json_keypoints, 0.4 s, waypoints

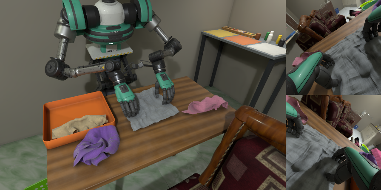R 544 -87 15, 2 8 -100, 100 5 2, 51, tips 15 14 124, 21 79 126, 4 80 125, -13 78 122, -27 80 110. L 533 86 15, 2 -9 -100, -100 -4 -1, 51, tips 15 -14 124, 21 -80 125, 4 -81 125, -13 -78 122, -27 -80 109. Base. Camera 1140 -333 541, -73 38 -56, 46 89 1
{"right": {"points": [541.7, -96.9, 135.1, 508.4, -88.9, 14.7, 579.1, -85.6, 16.2], "thumb": [14.8, 14.2, 124.4], "index": [20.9, 79.4, 125.6], "middle": [3.9, 80.5, 125.2], "ring": [-12.7, 77.9, 121.9], "little": [-27.1, 80.3, 109.7]}, "left": {"points": [531.3, 96.1, 134.7, 497.5, 84.3, 14.8, 568.7, 87.2, 15.6], "thumb": [15.1, -14.0, 124.3], "index": [20.9, -79.6, 125.2], "middle": [3.9, -80.8, 124.9], "ring": [-12.9, -78.0, 122.0], "little": [-27.2, -79.6, 109.4]}, "base": [0.0, 0.0, 0.000]}

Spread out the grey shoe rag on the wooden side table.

{"right": {"points": [542.0, -96.9, 132.7, 519.0, -88.5, 12.6, 569.0, -86.2, 13.6], "thumb": [15.7, 27.5, 122.8], "index": [20.9, 71.9, 125.0], "middle": [3.9, 74.4, 125.0], "ring": [-12.7, 71.3, 121.9], "little": [-27.2, 73.6, 109.6]}, "left": {"points": [531.7, 96.0, 132.3, 508.0, 84.7, 12.6, 558.3, 86.7, 13.0], "thumb": [15.7, -27.6, 123.0], "index": [20.9, -72.0, 125.2], "middle": [3.9, -74.5, 124.7], "ring": [-12.9, -71.3, 122.0], "little": [-27.2, -73.5, 109.4]}}
